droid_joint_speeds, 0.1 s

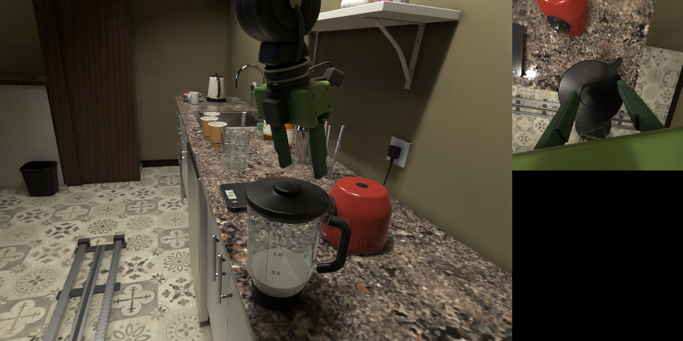R joints 9 23 133 2 7 -21, 666 -89 266, 29 -4 -96, 17 -98 9, 66. Torso joints 816. Base. Camera 355 -449 441, 49 79 -37, 86 -50 6

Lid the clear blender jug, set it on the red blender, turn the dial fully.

[0.07, 0.11, -0.21, -0.02, 0.43, -1.18, 0.37, 0.001, 0.000, 0.000, 0.00]
